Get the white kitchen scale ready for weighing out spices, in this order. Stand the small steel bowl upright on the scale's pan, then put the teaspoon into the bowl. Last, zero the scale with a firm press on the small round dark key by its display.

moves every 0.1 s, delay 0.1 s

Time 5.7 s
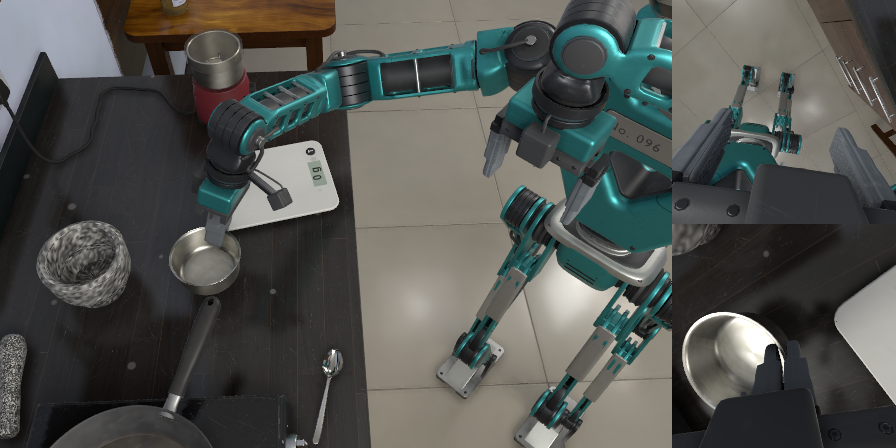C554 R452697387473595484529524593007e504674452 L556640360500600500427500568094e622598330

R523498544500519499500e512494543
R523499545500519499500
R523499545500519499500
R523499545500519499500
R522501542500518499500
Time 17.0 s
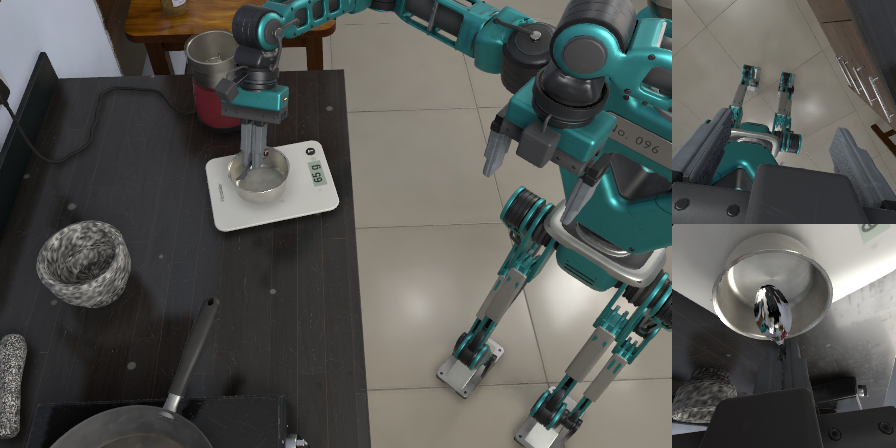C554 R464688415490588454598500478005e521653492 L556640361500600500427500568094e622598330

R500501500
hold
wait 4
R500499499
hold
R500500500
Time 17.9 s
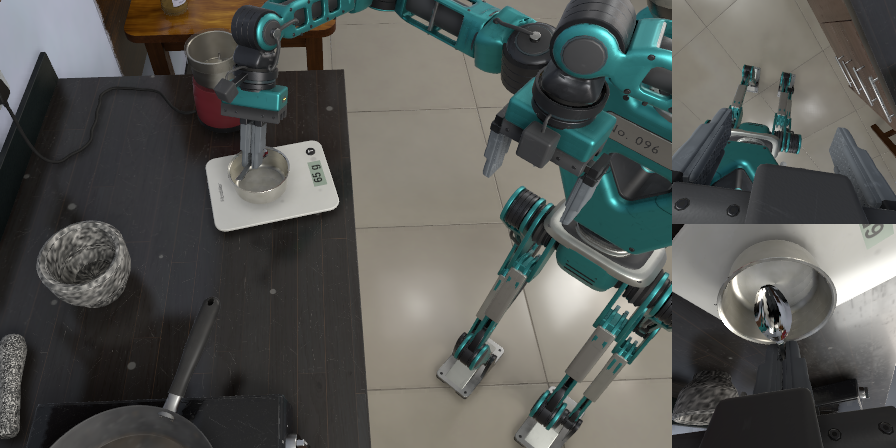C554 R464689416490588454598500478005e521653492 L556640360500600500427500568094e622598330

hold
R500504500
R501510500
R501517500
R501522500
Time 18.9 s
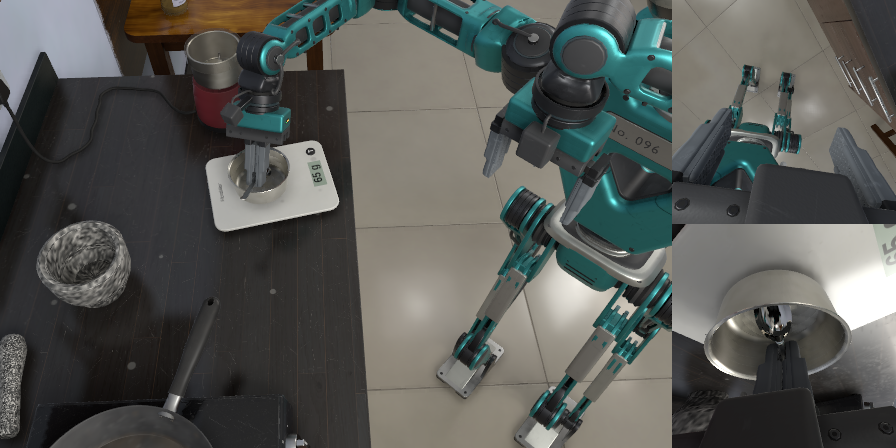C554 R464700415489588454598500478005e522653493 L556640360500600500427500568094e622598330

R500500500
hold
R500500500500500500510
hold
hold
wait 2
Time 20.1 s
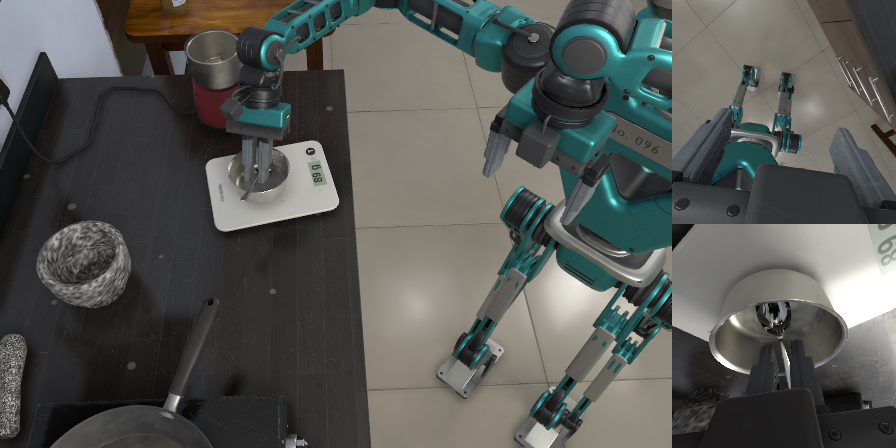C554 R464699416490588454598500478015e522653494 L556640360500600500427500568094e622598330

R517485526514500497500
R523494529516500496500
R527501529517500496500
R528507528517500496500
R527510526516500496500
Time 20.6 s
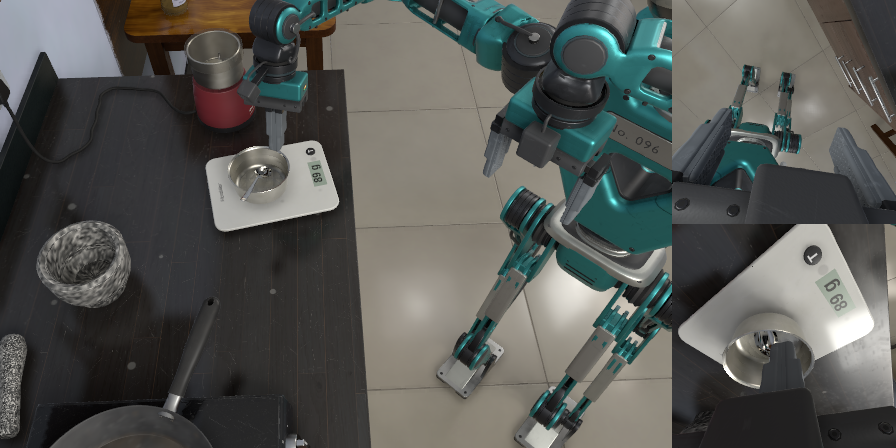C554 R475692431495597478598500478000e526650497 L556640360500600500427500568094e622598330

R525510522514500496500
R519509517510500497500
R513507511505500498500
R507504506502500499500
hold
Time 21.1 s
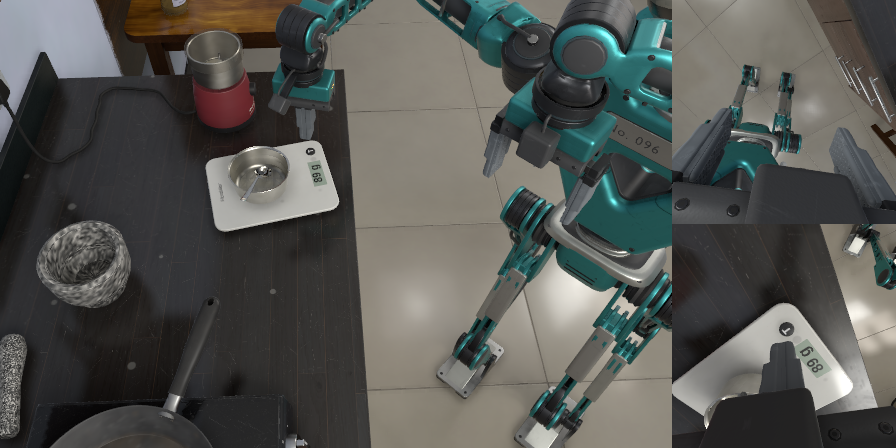C554 R486697441500600499598500478000e530647501 L556640360500600500427500568094e622598330

hold
R500504499
R500510499
R500518499e500502501
R501523499e500503501
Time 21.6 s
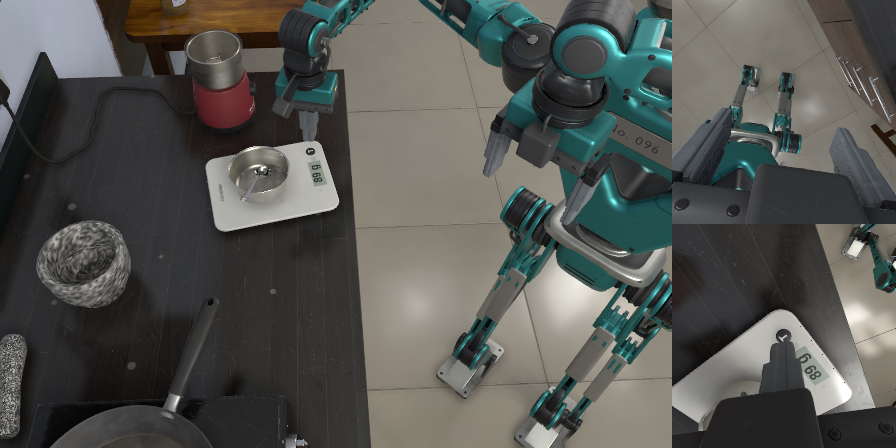C554 R487699442500600500598500478000e531647501 L556640360500600500427500568094e622598330

R501520499
R501515500
R500511500
R500508500
R499506500
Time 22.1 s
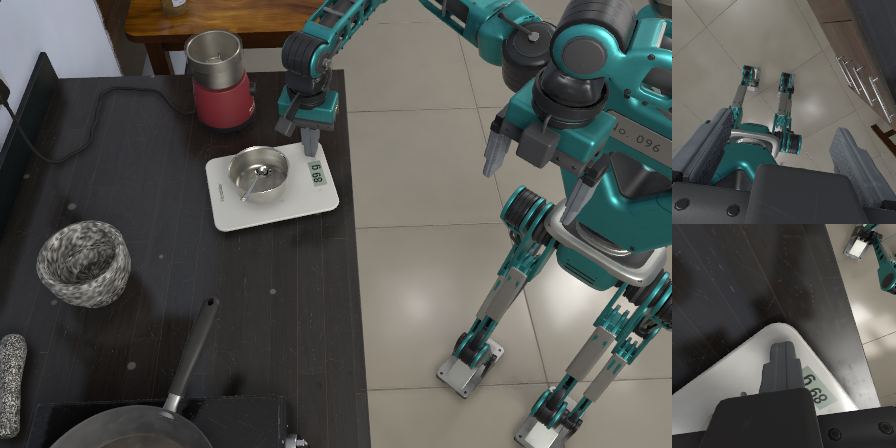C554 R487708441500600500598500478000e530648501 L556640360500600500427500568094e622598330

hold
hold
R500499500
R500490500500500500540
R502475500500500500540
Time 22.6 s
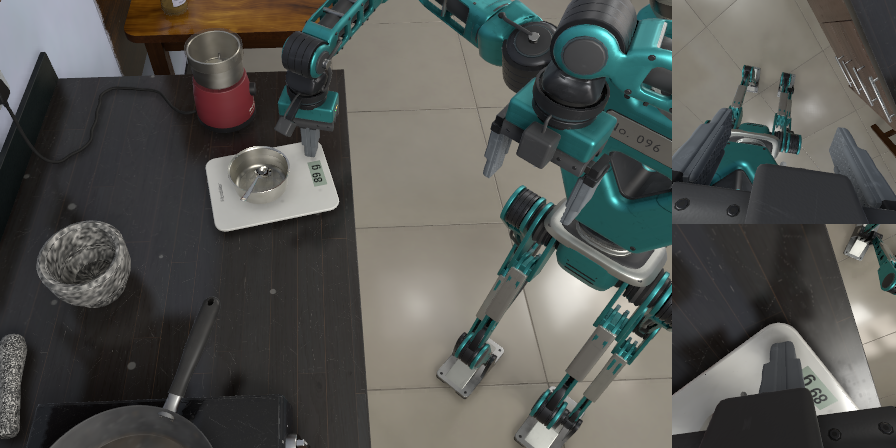C554 R487708441500600500598500478000e530648501 L556640360500600500427500568094e622598330

R506463500500500500540
R516459499500500500540
R525461499500500500540
R532469500500500500540
R534477500500500500540e511501507
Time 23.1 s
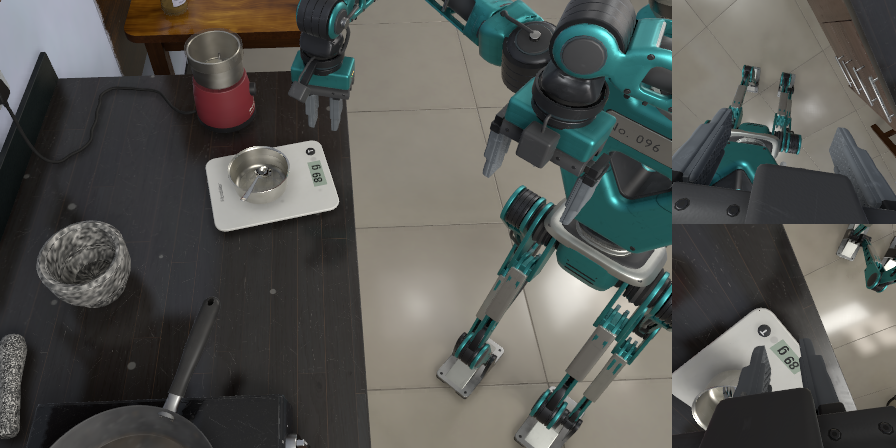C554 R494690441500600500598500478030e533647503 L556640360500600500427500568094e622598330

R527485499500500499540
R517491499500500499540
R508496500500500499537
R503499500
hold
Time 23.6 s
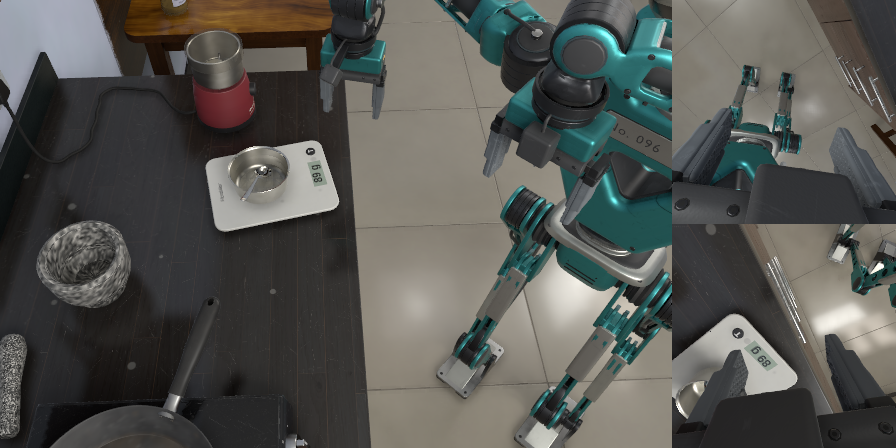C554 R506682441500600500598500478075e537647505 L556640360500600500427500568094e622598330

hold
hold
hold
R500500500
hold
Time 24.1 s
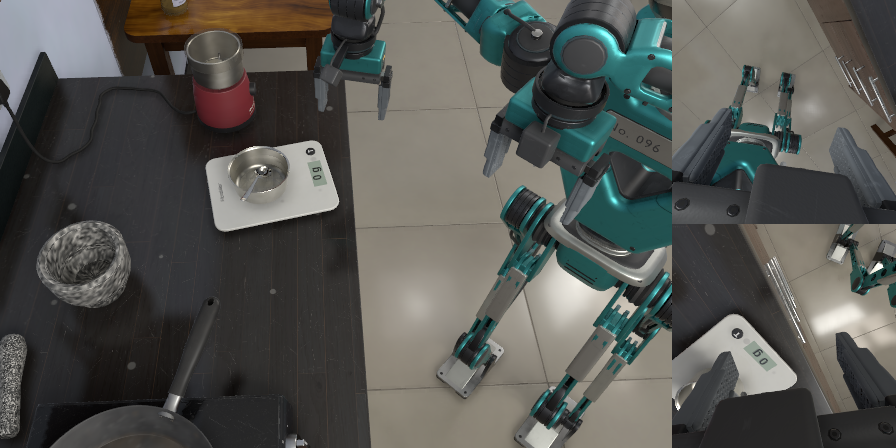C554 R506682441500600500598500478094e537647505 L556640360500600500427500568094e622598330

hold
hold
hold
hold
hold
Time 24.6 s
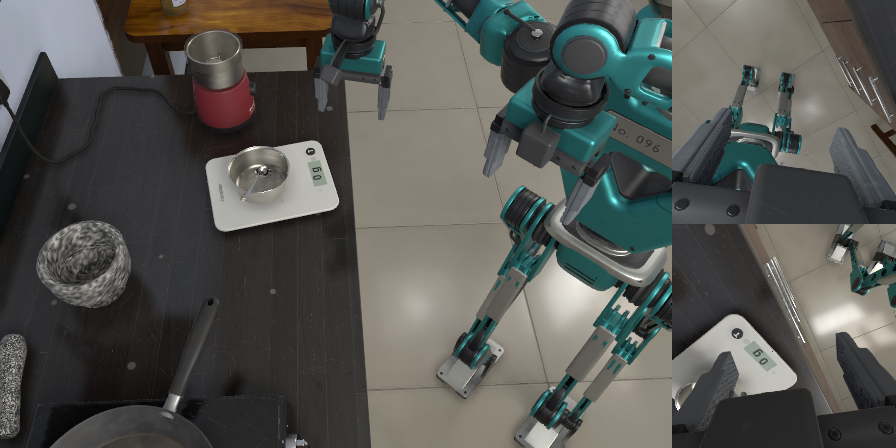C554 R506682441500600500598500478094e537647505 L556640360500600500427500568094e622598330

done
